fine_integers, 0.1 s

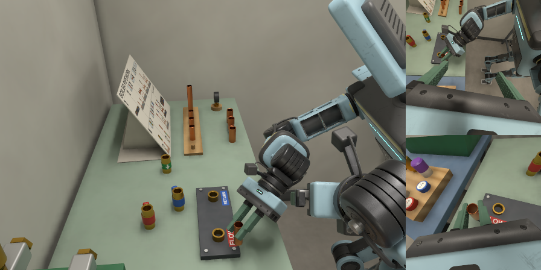R 561 148 91, 65 46 -61, 57 -82 -2, 21. L 418 288 309, -8 -74 -66, -99 10 0, 110. Base. Camera 620 707 698, 2 -86 -52, -100 0 -3
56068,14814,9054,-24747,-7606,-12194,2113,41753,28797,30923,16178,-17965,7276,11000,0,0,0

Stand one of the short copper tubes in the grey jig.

57284,13701,9004,-24748,-7604,-12194,42,41749,28796,30926,16178,-17966,7276,11000,7,-16,0
